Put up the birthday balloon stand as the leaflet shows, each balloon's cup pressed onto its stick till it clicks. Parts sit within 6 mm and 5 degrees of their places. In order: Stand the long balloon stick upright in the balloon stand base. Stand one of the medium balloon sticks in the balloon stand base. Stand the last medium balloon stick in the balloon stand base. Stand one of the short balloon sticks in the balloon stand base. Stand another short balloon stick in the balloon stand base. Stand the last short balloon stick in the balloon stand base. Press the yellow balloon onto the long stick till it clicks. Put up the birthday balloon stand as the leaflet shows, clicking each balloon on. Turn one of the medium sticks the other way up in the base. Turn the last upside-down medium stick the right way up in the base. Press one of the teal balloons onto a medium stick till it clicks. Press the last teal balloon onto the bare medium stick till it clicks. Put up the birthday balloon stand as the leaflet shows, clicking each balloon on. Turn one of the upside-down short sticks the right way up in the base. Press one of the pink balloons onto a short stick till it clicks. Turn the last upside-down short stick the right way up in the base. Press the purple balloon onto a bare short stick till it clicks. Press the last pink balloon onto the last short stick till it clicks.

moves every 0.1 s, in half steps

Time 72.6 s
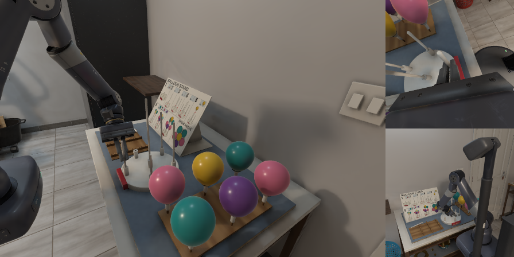C526 R444598383536571440414501449006e401482384

R500510498
R501510496
R501512496
R499512496
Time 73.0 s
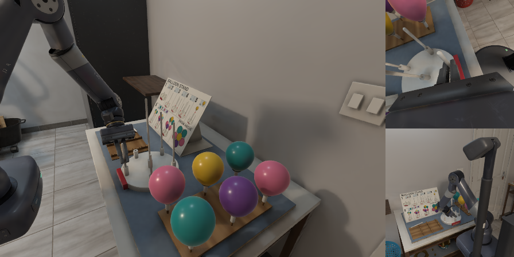C526 R444601383536572440414501449006e402483385

R499510496
R499510496
R501512496
R502512498
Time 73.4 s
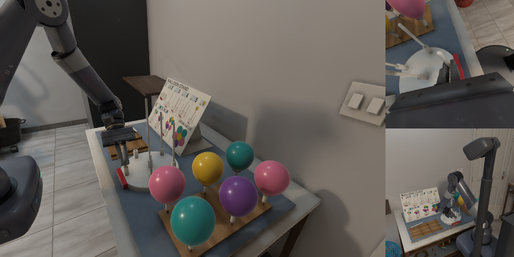C526 R444603383536571440414501449006e403485386

R499508496
R499504496
hold
hold
R501500496500500500520
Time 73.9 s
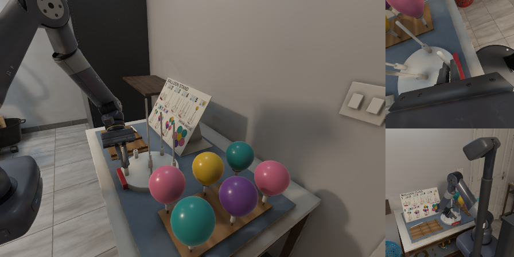C526 R444604383536571440414501449006e404486387

hold
hold
hold
R498496500
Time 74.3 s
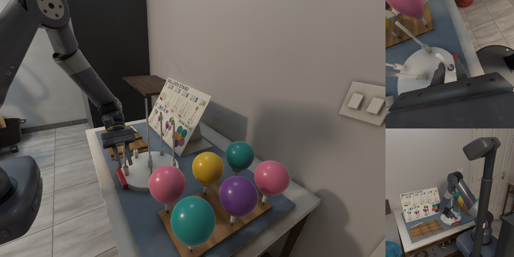C526 R445604383536571440414501449026e404486387

R492484512
R484472525
R480462543505500503500
R477460559512500508500
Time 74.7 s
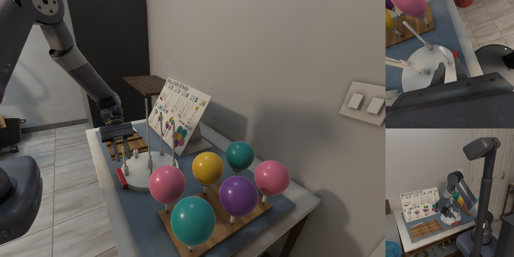C526 R442599389536572441414501449026e400483386

R477470584524500518500
R479488602535500526500
R481500616545502532500
R482506618549500535500
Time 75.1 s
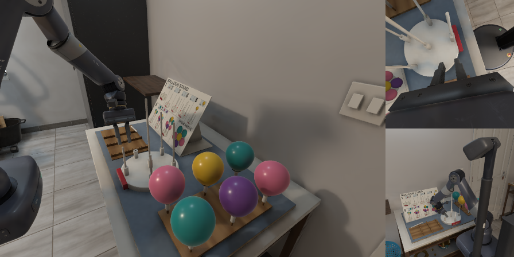C526 R437596410522589460414498449026e397480383

R483510623554500537500
R483510623556500536500
R485510623555500534500
R485508623557500534500
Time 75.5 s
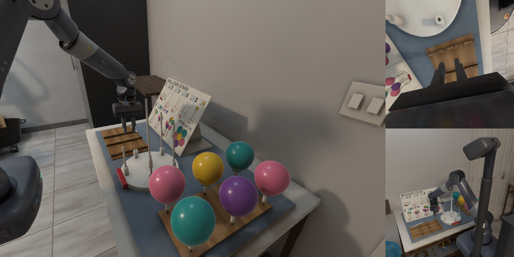C526 R433597437497600498415496447026e401482384

R484508621555502530500
R486508617554502528500
R485508605550502525500
R488508588541502521500
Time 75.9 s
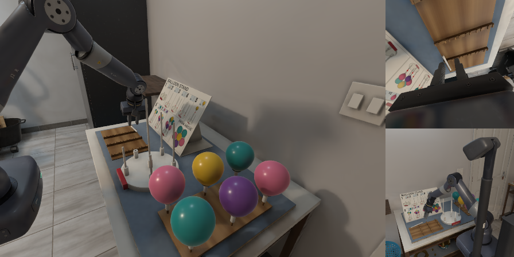C526 R430599462477591535415498447026e408490389

R488514567529502515500
R491520547520502510500
R491522528513502506500
R492520514
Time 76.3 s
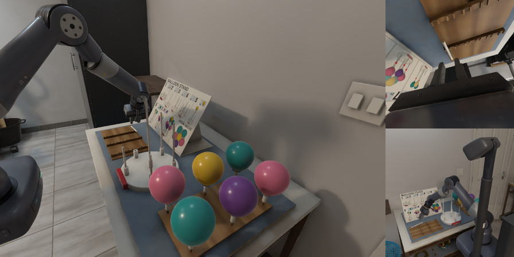C526 R428603473470582549415500448026e411497393

R496510503
R500502500
hold
hold
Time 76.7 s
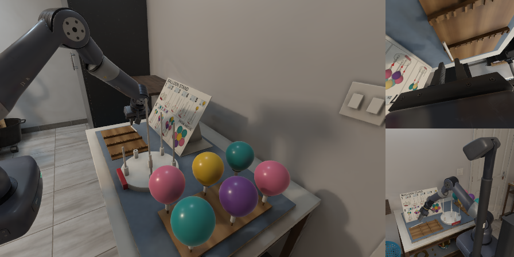C526 R427605474470582549415500448026e411498394

R499498496
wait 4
R495510505500500502493
R488524512
R485534519
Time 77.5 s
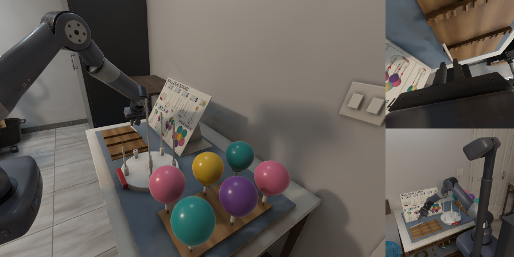C526 R426607476469581549415499448019e411500396

R484536523
R484536521
R485532517502500502500
R490522512
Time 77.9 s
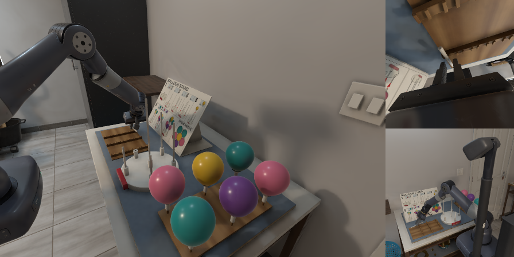C526 R423615481469581550415499448019e411507401

R493514507
R496506503
hold
hold
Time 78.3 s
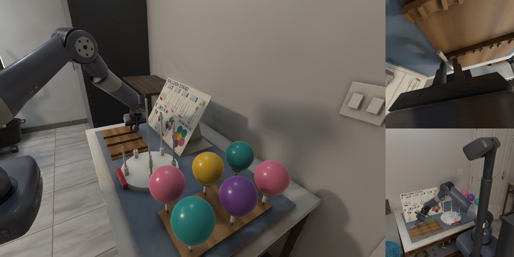C526 R422618482469581550415499448019e411509402

R500498498500500500481
hold
hold
hold
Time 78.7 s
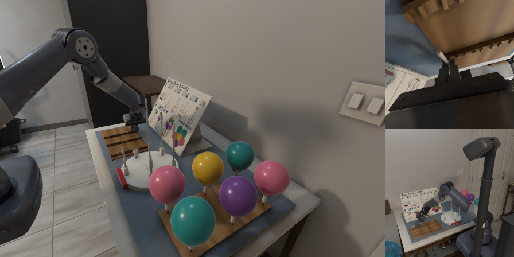C526 R422618482469581550415499448006e411509402

hold
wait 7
R499496496
hold
hold
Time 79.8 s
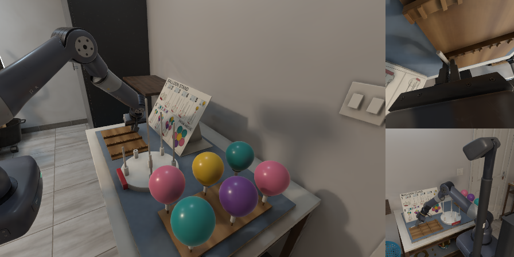C526 R422618482469581550415499448006e410509402

hold
R500480498
R499460494
R501446485495500497500
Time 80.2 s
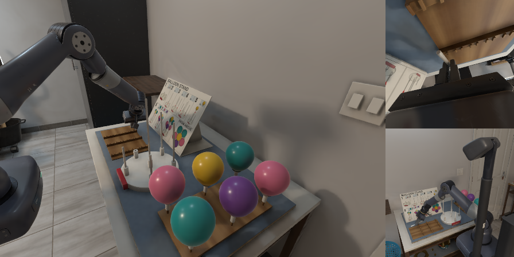C526 R422612481469581550415499448006e410506401

R507444474487498494500
R513450453475498488500
R523456428464496480500
R527462407454496474500
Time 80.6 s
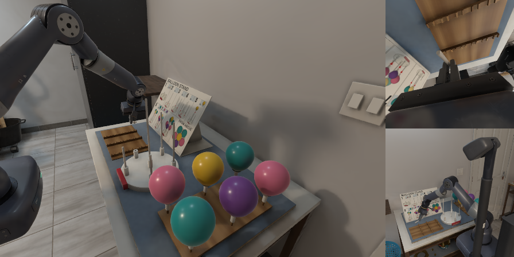C526 R426602470477592531416498446006e406496395

R533464394448496471500
R536466387443498466500
R538468387440500465500
R536468387442500462500
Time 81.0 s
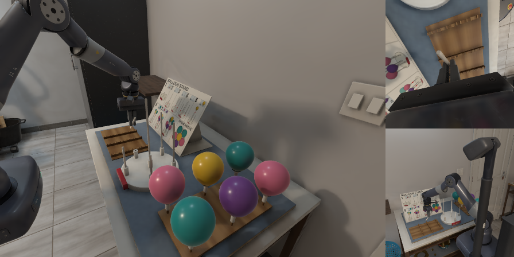C526 R433595447501600491415496447006e401488391

R536466389444500462500
R533466394446500463500
R532468400449500465500
R528474411455502468500
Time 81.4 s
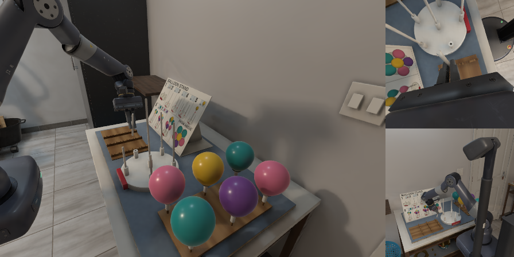C526 R440589425526586455414499449006e397486391

R522484423460502473500
R519498437470500481500
R519510450481500487500
R516516464491500494500
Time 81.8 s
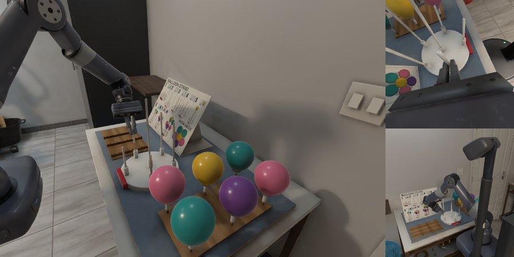C526 R444589413535572440414500449006e397488393

R508518476
R502510487
R501502494
hold
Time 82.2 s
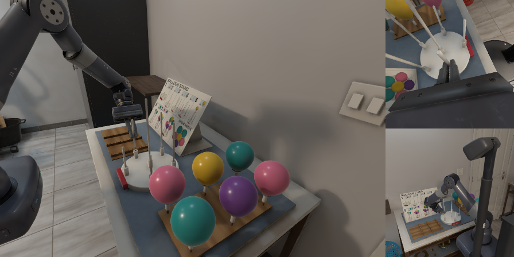C526 R445591411536571440414500449006e398489393

hold
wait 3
R500502498
R500506498
R500510498502500500500
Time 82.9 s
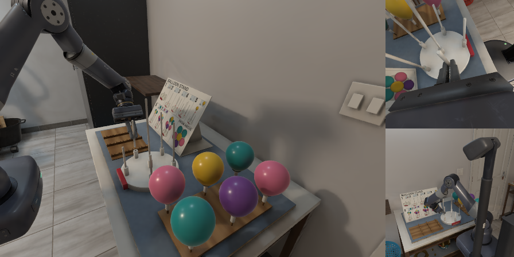C526 R445592412536571440414500449006e399489393

R500512498
R500512498
R500510498
R499508496
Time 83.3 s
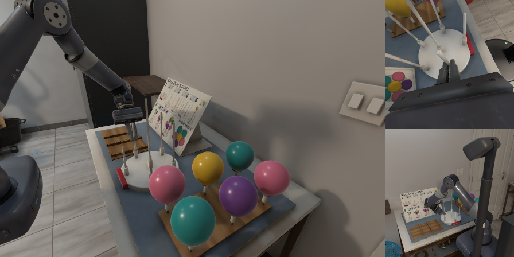C526 R445595412536572440414500449006e399490394

R499506496
R501502494
R503502493
hold
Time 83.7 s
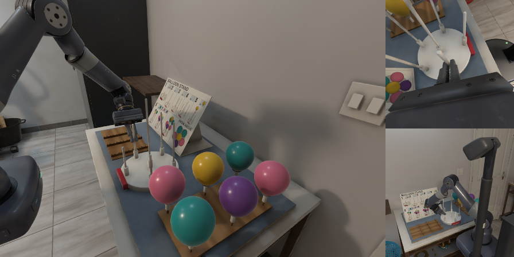C526 R446596411536572440414500449006e399491394

R501502496
R499504496
R500506498
R500508498
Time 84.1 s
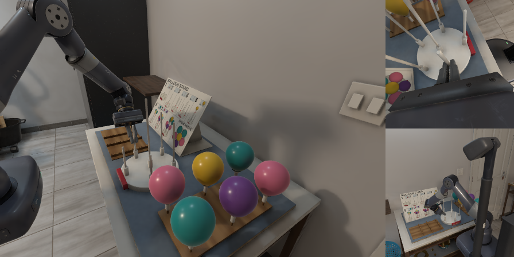C526 R446597411536572440414501449006e400491395

R500510498
R500510498
R500510498
R500510498
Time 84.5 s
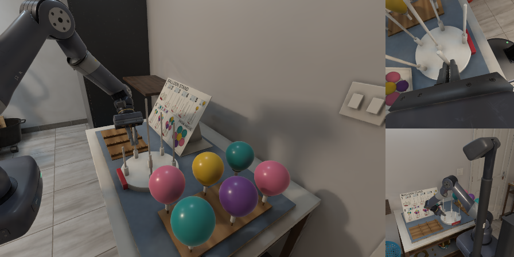C526 R446599411536572440414500449006e400493396

R500510498
R500510498
R500510498
R500510498
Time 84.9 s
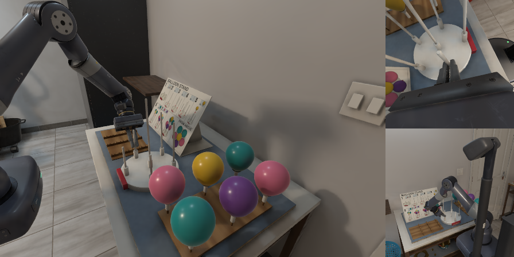C526 R446602411536572440414500449006e401494397

R500510498
R500510498502500500500
R500508498
hold
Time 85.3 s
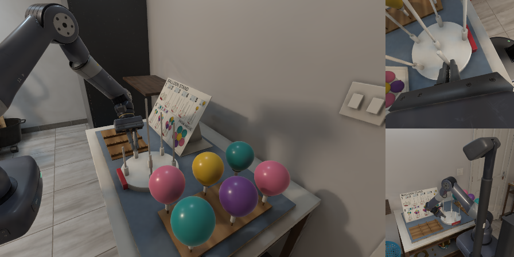C526 R446604411536572441414501449006e401496398

hold
hold
R500498498500500500520
hold
hold
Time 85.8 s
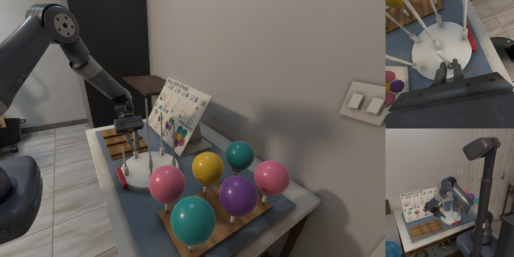C526 R446604411536572440414501449023e401496398

hold
hold
hold
R494490503
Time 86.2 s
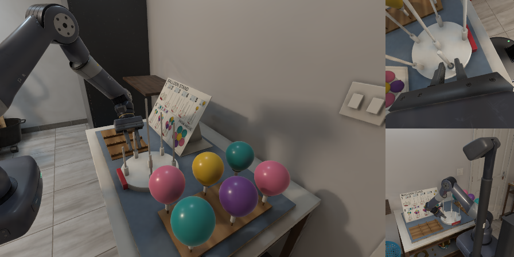C526 R445604411536572440414501449026e401496398

R489476516
R487458529
R490444534500502502500
R508432531503506504540
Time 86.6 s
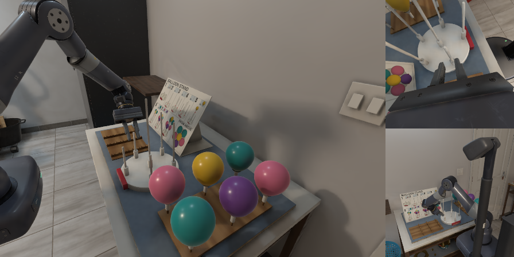C526 R443596417535572440414500450026e398493397

R533424524503510506540
R560422513503512507540
R584428500503512507540
R599442483505510507540
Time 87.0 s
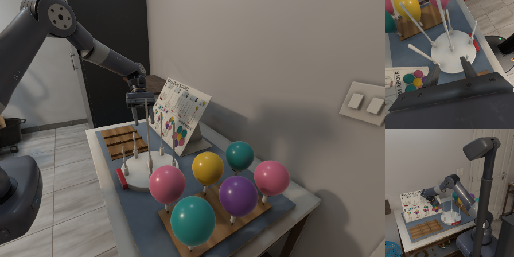C526 R458578420526576440410497457058e404491393

R608456467507508505540
R607468453506506501540
R607474443504506499539
R596478427502506502500
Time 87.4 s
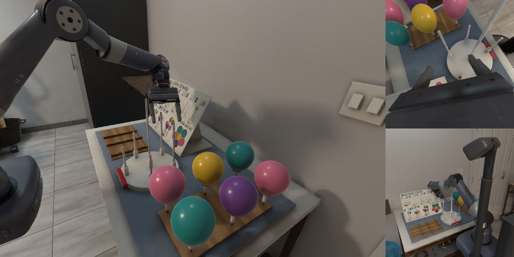C526 R481572410521579442407497462094e415493386

R576480406499506504500
R564482396496506503500
R565488394496508501500
R571500411498506498500
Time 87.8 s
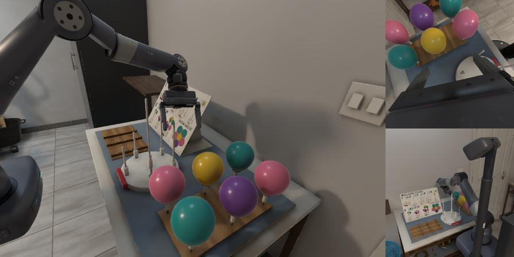C526 R496569388516578439406494467110e423492377

R580510428499504494500
R574516449500504492500
R558522464500504490500
R544524473
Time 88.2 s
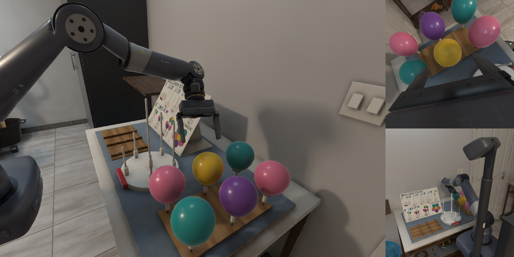C526 R510573379518577439405498470110e432498372

R525522479499500496500
R510514486
hold
R497500496
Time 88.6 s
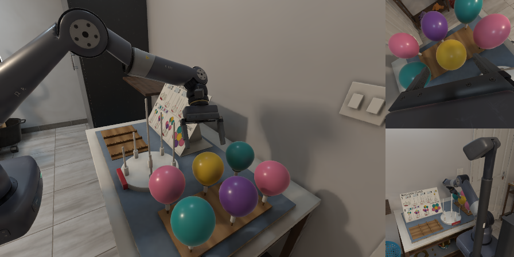C526 R513576376519576438405500470110e435500371

hold
hold
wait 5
R500512490
R501526482
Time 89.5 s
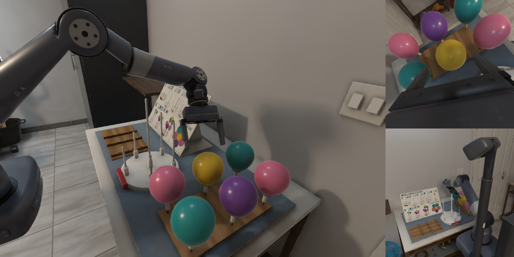C526 R513577375519576438405500470110e435500371

R503538471
R504544467
R506546466
R508542466
